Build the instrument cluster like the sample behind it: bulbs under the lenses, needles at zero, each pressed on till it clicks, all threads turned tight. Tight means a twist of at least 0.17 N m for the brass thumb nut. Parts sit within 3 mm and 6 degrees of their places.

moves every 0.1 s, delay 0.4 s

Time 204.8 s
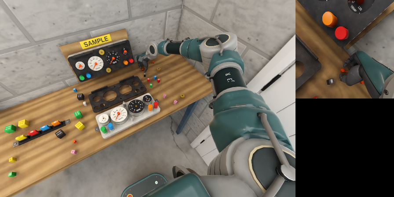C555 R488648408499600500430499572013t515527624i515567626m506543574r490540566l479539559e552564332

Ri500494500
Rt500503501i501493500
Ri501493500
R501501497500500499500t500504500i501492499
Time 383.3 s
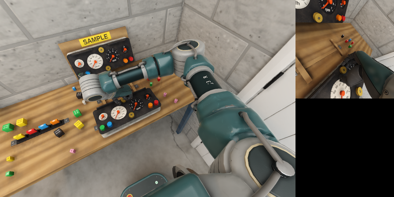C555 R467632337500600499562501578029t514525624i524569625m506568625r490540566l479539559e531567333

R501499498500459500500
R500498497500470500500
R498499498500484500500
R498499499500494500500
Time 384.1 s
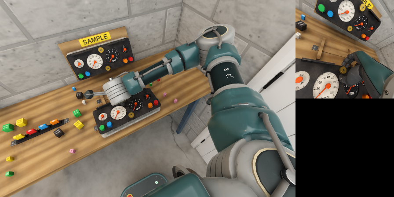C555 R466632336500600499486501599029t514525624i524569625m506569625r490540566l479539559e547558333

R500500499500502500500t500509500i500491500m500495500
R499500499501503500500t500503500i500496500m500495500
R500500499501503500500t500502499m500498499
R500500498500503500500t502513496i499495498m500494497r500501498l500500498
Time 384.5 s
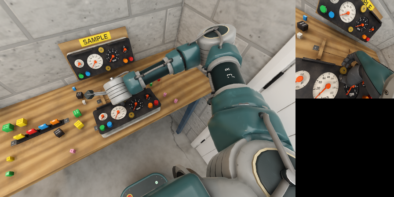C555 R467632336500600499487501599026t515526624i524568625m506567625r490540566l479539559e548559333

R500500498500503500500t503523492i498490496m500490495r500500497
R500500498500505500500t503525491i498488496m499488495r500500497l501500497
R500500498500513500500i498488496m499487495r500500497
R499500498500523500500r500500497l501500498
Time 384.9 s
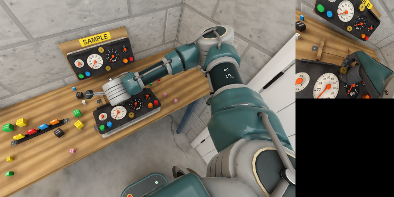C555 R467632337500600500490500600019t515530624i524563625m506564625r490540566l479539559e547559333

R499500498500536499500r500500497l500500498
R499500497500544499500m500485494r500500497l500500498e462510500
R499500496500538499500e466497500
R499499496500528499500t508523491r500501497l500501498e474489500
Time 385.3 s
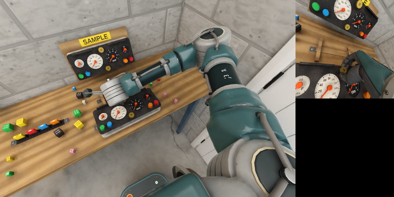C555 R467632336499600499505501600016t514532624i524562625m506565625r490540562l479539556e542562334

R500499496500515500500e486491500
R500499496499505500500t512522491m498483492r499501498l500501498e495496500
hold
Rt514522492m498482492r499501499l500501499
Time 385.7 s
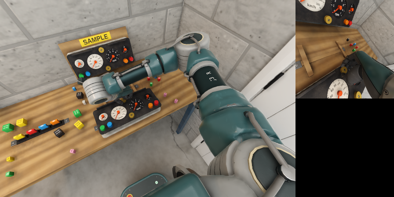C555 R466633336500600499557501582015t509533623i524561625m507566626r491540559l479539554e529562333

R500499496500501500500t510517494i498492497m498487494
Rt503506498i499497499m500495498
R500499497t499500500i499500500m501501500r500499501l500499501
Rt499499500i500501500m501501500
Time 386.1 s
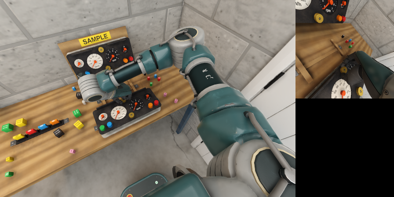C555 R466632336500600499563501577015t510534623i524561625m507566626r490541557l479541551e528560333

Rt500498500i500501500m500501500
Rt500498500i500501500m500501500
Rt500496500i499502500m500503500
Ri499502499
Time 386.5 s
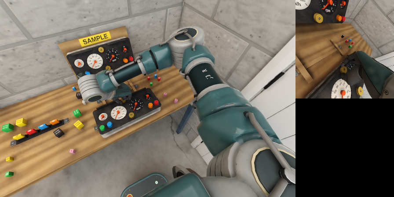C555 R466632336500600499564501577018t509532623i525563625m508568626r490541557l478541552e528560334

Rm500501500
hold
Rm500499500
R500500499
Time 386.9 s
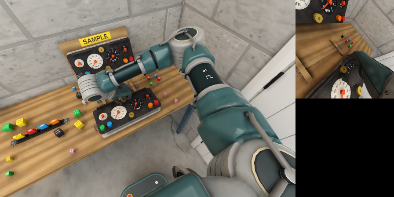C555 R466632336500600499564501577024t509529623i525567625m508571626r490541557l478540552e528560334

R500500500
hold
R500500500
Ri500499500m500501500
hold
Rm500502500
hold
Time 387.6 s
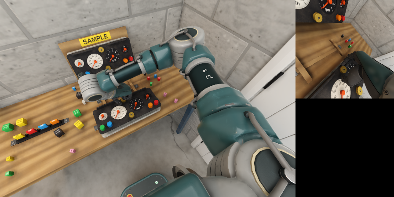C555 R467632337500600499564501577025t509528623i525567624m507569626r490541557l478540552e528560334

R500499499t501496501i500503501m500505500r500500502l501500501
R500495499t503489501i500510501m499512500r500500504l501499504e499495500
R500490499t504484501i500515501m499519499r500499504l500499503e501486501
R501480499500498500500t504482501i499517500m499518499r500500505e502477501
R503470500500495500500t503486501i499513500m500509500r500500504l500500502
R506460503500490500500t502492500r500501503e513459498
R510455506500486500500r500500502e522455496
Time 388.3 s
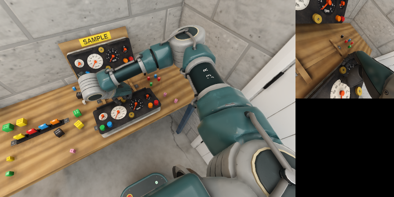C555 R467630337500600499564501577046t512518624i525576626m506581625r490540561l478539555e528558334

R515456509500480500500m500499500l501500502
R518464511499475499500
R521477513500471499500
R522489514500469500500l500500501
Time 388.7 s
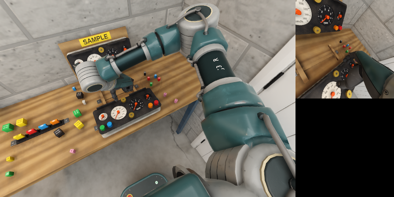C555 R470614339500600499553501585070t515505625i524589626m506590625r490540565l478539557e534541333

R524497514500468500500
R524500515500467500500
R523502514500468500500
R521503513500471500500
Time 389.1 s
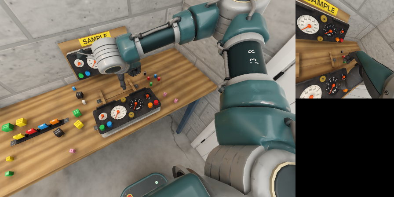C555 R478603345500600499513501599070t515504624i524589626m506590625r490540566l479539559e556536330

R515502509501478500500
R509500505501486500500
R504499502500493500500
hold
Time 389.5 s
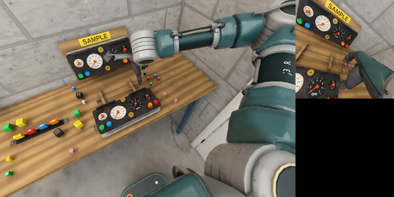C555 R488603352501600500467501594070t515504624i524589626m506590625r490540566l478539559e579541320

hold
hold
hold
hold
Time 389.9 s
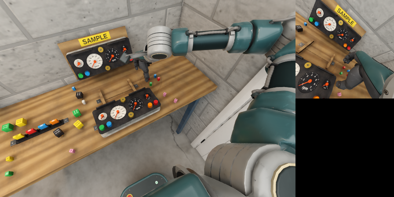C555 R491603354500600500454500589070t515504624i524589626m506590625r490540566l478539559e584543317

hold
hold
hold
hold
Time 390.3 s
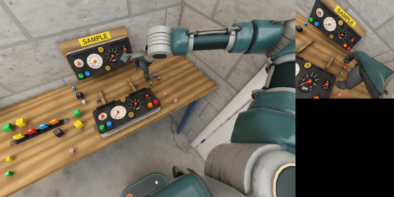C555 R491603354500600500454500589070t515504624i524589626m506590625r490540566l478539559e584543317

hold
hold
hold
hold
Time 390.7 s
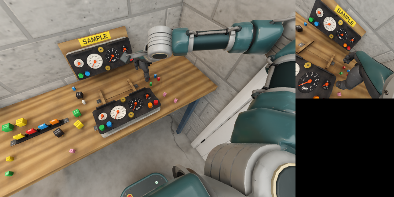C555 R491603354500600500455500589070t515504624i524589626m506590625r490540566l478539559e584543317

done
